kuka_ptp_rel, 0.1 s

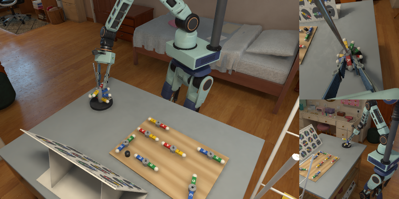R joints 3 40 -20 111 79 40 55, 581 -54 952, 42 34 -84, 64 -77 1, 26. Torso joints 433. Base. Camera 892 942 1641, -42 -66 -63, -84 55 -2

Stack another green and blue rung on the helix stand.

PTP_REL {A1 -0.15, A2 -0.73, A3 -0.28, A4 0.30, A5 -0.63, A6 0.18, A7 0.56}
